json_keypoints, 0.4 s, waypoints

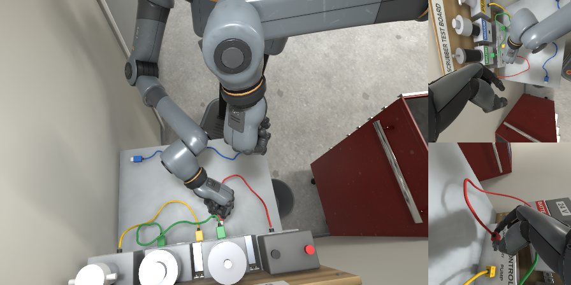R 598 107 83, 59 21 -78, -18 98 13, 6, tips 16 31 123, 25 61 125, 6 45 63, -14 43 56. L 447 138 362, -39 53 -76, -84 13 52, 6, tips 17 -30 124, 25 -63 125, 6 -43 75, -13 -40 67. Base. Camera 656 113 792, -35 -12 -93, -32 95 -1
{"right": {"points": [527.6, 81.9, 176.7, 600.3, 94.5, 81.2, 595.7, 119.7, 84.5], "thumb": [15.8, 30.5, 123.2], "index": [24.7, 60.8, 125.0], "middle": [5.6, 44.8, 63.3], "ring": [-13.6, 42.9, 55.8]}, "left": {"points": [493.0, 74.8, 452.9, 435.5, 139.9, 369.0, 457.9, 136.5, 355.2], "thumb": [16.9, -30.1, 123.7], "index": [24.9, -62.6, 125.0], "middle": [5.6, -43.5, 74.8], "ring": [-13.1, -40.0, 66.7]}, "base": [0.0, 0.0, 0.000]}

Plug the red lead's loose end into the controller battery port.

{"right": {"points": [542.0, 83.1, 196.1, 611.2, 105.5, 100.2, 605.8, 124.6, 102.8], "thumb": [20.5, 44.7, 119.2], "index": [23.7, 46.6, 119.9], "middle": [5.6, 45.0, 63.9], "ring": [-13.5, 42.9, 56.2]}, "left": {"points": [492.7, 74.6, 453.1, 435.3, 139.6, 369.1, 457.5, 136.2, 355.4], "thumb": [16.2, -29.4, 123.7], "index": [25.2, -62.8, 125.4], "middle": [5.6, -44.1, 74.3], "ring": [-13.1, -40.0, 67.0]}, "base": [-0.1, 0.0, 0.000]}
